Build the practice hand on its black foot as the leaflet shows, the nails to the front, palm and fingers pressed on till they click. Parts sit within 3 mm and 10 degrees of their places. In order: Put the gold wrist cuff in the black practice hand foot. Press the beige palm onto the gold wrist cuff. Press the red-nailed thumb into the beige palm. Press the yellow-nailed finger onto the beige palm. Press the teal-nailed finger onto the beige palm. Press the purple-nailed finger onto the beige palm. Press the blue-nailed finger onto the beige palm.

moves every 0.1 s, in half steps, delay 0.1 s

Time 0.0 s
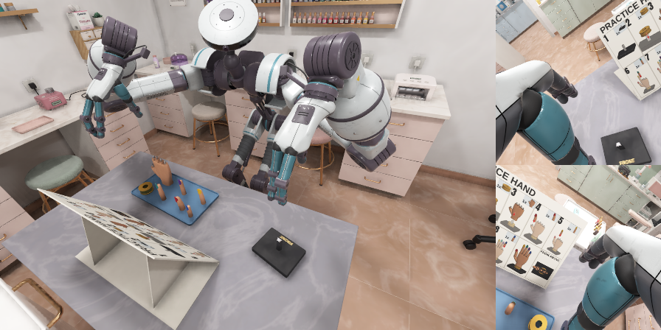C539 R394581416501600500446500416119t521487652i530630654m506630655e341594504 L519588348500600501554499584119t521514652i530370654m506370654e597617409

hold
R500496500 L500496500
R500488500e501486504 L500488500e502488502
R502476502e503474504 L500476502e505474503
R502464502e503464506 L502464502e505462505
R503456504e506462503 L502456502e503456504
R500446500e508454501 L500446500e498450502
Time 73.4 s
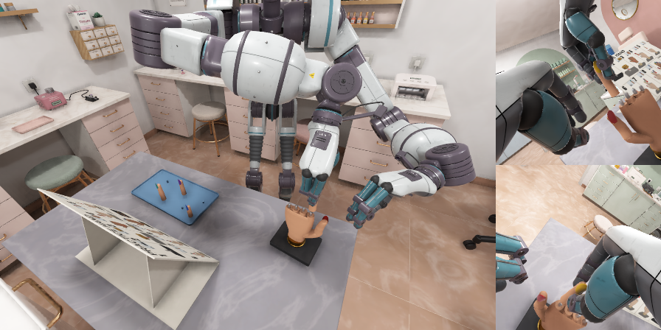C539 R534602347498600499446498416004t522541653i524573655m509556578e443525409 L559615338439574473568567531010t522457653i530427655m506427655e640623461

hold
R501504502500496500500
R501506502500490500500
R499508503498488501500
R499508503497488499500
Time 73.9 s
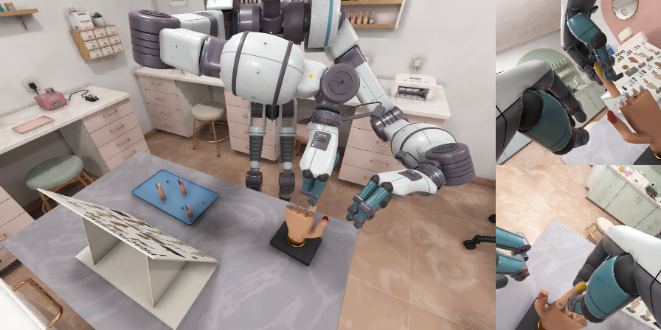C539 R535603348498600498450498414004t522541653i524573655m509556578e443526409 L559615338439574473568567531010t522457653i530427655m506427655e640623461

R499510503499490498500
R501514502499490498500
R500516500
R500516500
hold
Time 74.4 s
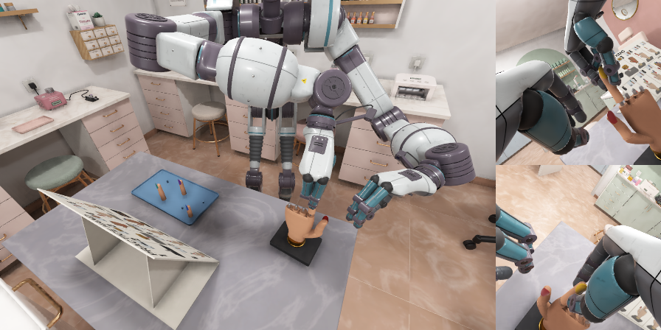C539 R534606348499600497456497410004t522541653i524573655m509556578e440527410 L559615338439574473568567531010t522457653i530427655m506427655e640623461

R500504500
hold
hold
hold
R500506500t501511497i502488496
R500512500i502487495
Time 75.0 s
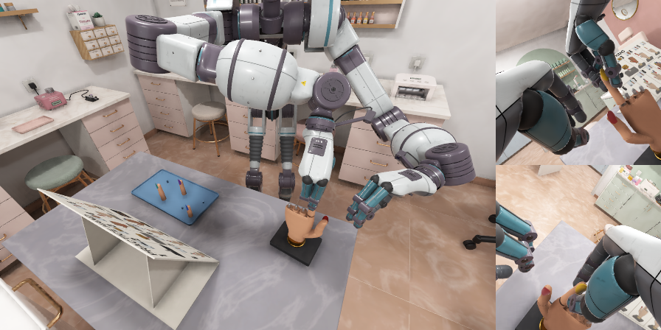C539 R534607348499600497456497410004t522541653i524573655m509556578e440528410 L559615338439574473568567531010t522457653i530427655m506427655e640623461

R500516500t501513496i503486495e503502498
R500512500i502486496
hold
R501508502
R501504502
R501500502
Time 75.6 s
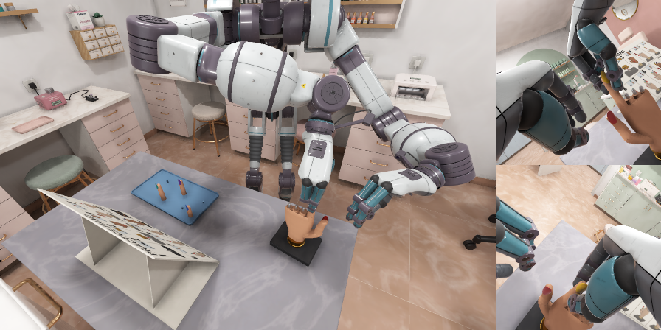C539 R534609348499600497456497410003t522542652i524573655m509556578e440528409 L559615338439574473568567531010t522457653i530427655m506427655e640623461

R501498502
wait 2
R501500502
R501502502t501509498i502489497
R501504502t500503499i500496499
Rt500499500i500501500
hold
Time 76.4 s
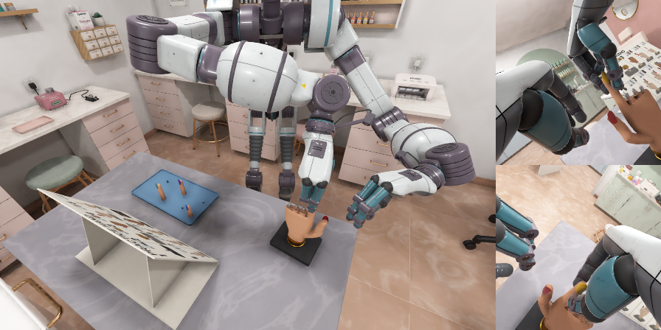C539 R534608348499600497456497410004t521541653i524574655m509556578e440528409 L559615338439574473568567531010t522457653i530427655m506427655e640623461

Rt500499500
Rt500499500i500500499
R500502500t500497500i499502500
Rt500493500i499508499m500498503
Ri499509499m500499505
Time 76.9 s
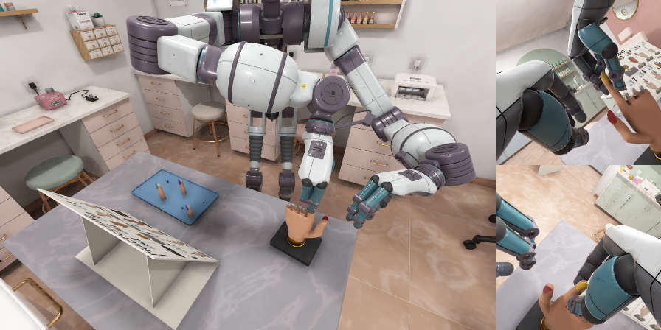C539 R535609348499600497456497410008t521538653i523577655m509556578e440529409 L559615338439574473568567531010t522457653i530427655m506427655e640623461

Ri499505500m500498506
R500490500500498500500m500500510
R498470501500494500500t500498500i500501500
R494446501500488500500t500498501
R485432506501476502500m500500503e457456517
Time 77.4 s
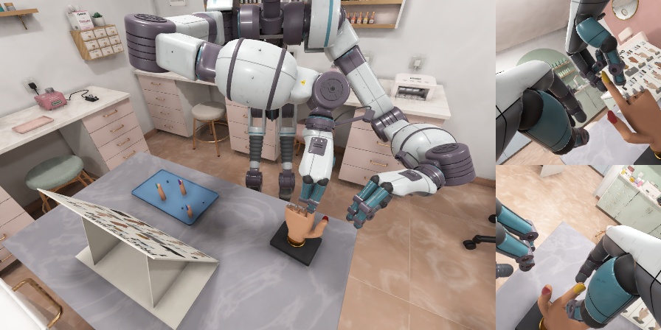C539 R534605348499600497459497409017t521533653i523585655m509554590e439527410 L559615338439574473568567531010t522457653i530427655m506427655e640623461

R473438513501464502500m500500502e437454526
R454464521500460500500e412472536
R440492527502458499500e400492542
R430510530502458499500i500499500e394502548
R430510530500458500500
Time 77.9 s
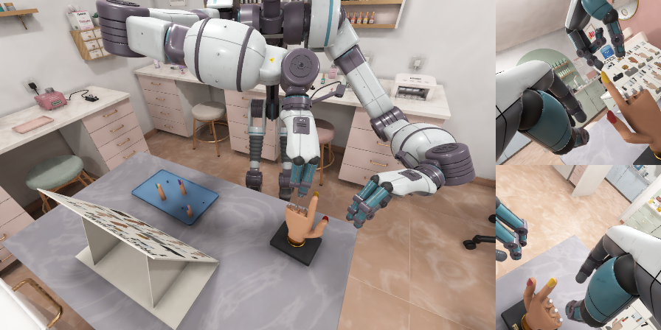C539 R525596353499600497489497401018t521531654i523585655m509554593e423520416 L559615338439574473568567531010t522457653i530427655m506427655e640623461

R431516532502458499500
R431514532502456499500
R431514532503456501500e410504564
R431514532503458501500e417502565
R434512530502458499500e423500566
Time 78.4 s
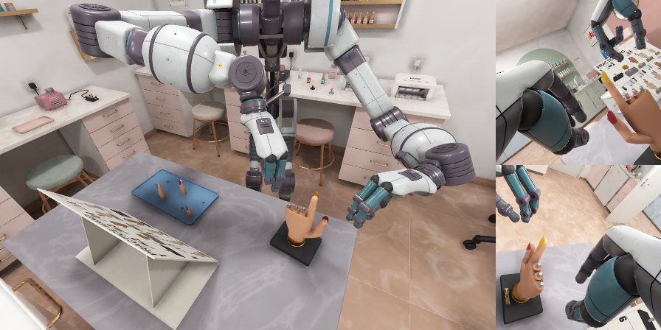C539 R508599360499600497526497403018t521531654i523585655m509554593e398521430 L559615338439574473568567531010t522457653i530427655m506427655e640623461

R433516531502458499500e425506567
R432512529502458499500e433502568
R432512529502458499500e439500567
R432512529502458499500e445498565
R431516532503458501500e448500563
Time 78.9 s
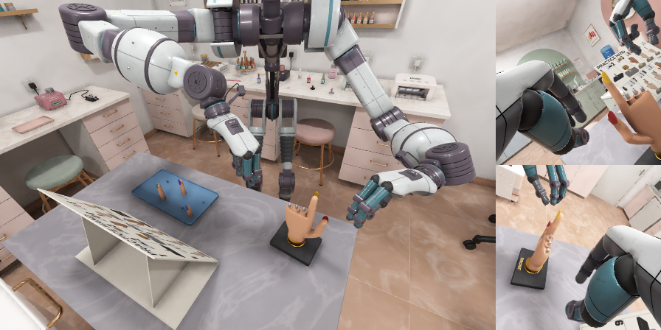C539 R491602368500600496559497419018t521531654i523585655m509554593e381521447 L559615338439574473568567531010t522457653i530427655m506427655e640623461

R428516531503458501500e454504560
R429514528502458499500
R427516529503458501500
R428514531501458502500
R429514533501458502500
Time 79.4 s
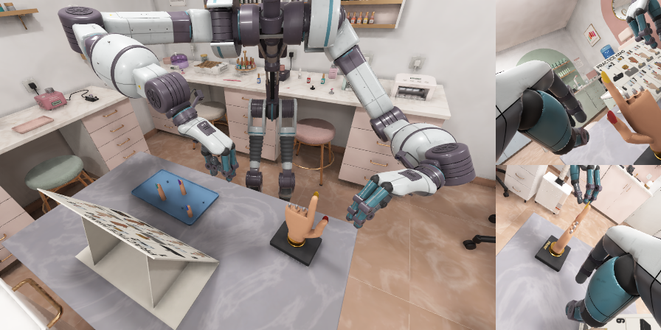C539 R474605376501600497584498446018t521531654i523585655m509554593e369524462 L559615338439574473568567531010t522457653i530427655m506427655e640623461

R429516533498460501500
R431514532495460503500e473526550
R431514532490460503500e476520548
R434512533489460501500
R435516532489460501500
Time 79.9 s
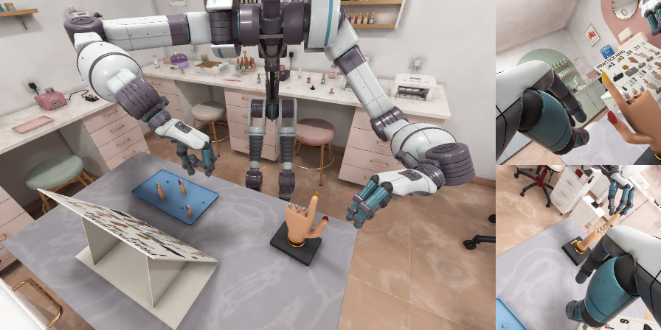C539 R457608383501600490598497478018t521531654i523585655m509554593e362531475 L559615338439574473568567531010t522457653i530427655m506427655e640623461

R435514532489460501500
R435514532489458501500
R434514533491458500500e486512540
R434514530493458499500e490508531
R433514528495458498500e494506522
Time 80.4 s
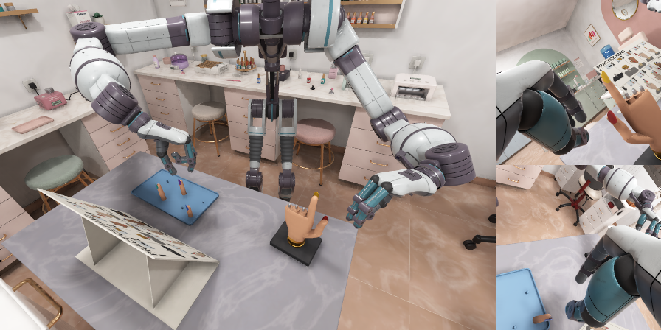C539 R441611391507598480599496514018t521531654i523585655m509554593e357537487 L559615338439574473568567531010t522457653i530427655m506427655e640623461

R432514529499458498500e496506514
R430514530501458502500
R432516529504458503500
R433514528507458505500
R435516527509458509500
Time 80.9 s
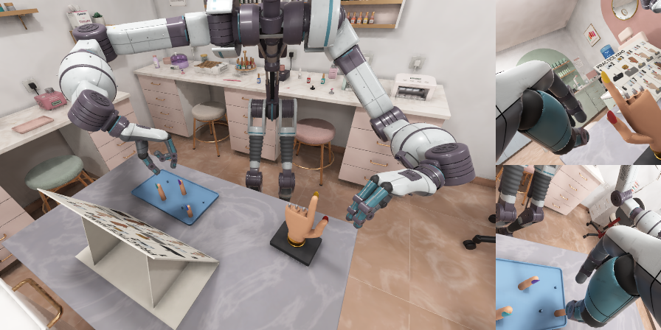C539 R424614398515597482588496548018t521531654i523585655m509554593e355538492 L559615338439574473568567531010t522457653i530427655m506427655e640623461

R440518524512460514500
R452524520514464517500e512494461
R467530514515470519500
R479534507515476519500
R489534504513482518500
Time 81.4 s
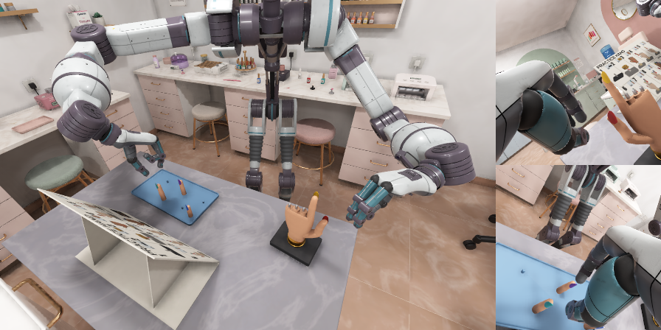C539 R412620404508600494569499572018t521531654i523585655m509554593e357538486 L559615338439574473568567531010t522457653i530427655m506427655e640623461

R494526501510486513500
R498514501505494509500
hold
R501500502501500502500
hold
